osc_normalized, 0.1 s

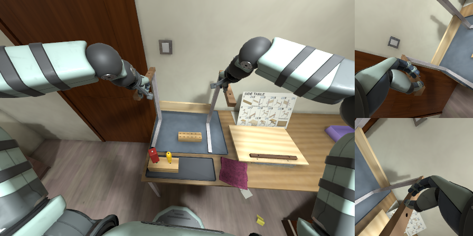R 628 -162 503, 17 -23 -96, 98 17 13, 18, tips 13 24 104, 20 55 106, 5 55 105, -8 34 55. L 545 198 506, 17 23 -96, -97 19 -13, 18, tips 13 -24 104, 20 -54 105, 6 -55 105, -8 -34 55. Base. Head 6 48. Camera 134 8 821, 67 6 -74, 10 -100 0

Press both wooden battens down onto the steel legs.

[0.016, -0.046, 0.012, 0.082, -0.005, -0.026, 0.54, 0.000, 0.000, 0.000, 0.000, 0.000, 0.000, 0.000, 0.000, 0.000, 0.000, 0.000, 0.000, 0.000, 0.051, 0.015, -0.082, -0.001, 0.026, 0.56, 0.000, 0.000, 0.000, 0.000, 0.000, 0.000, 0.000, 0.000, 0.000, 0.000, 0.000, 0.000, 0.000, 0.000, 0.000, 0.000, 0.000]
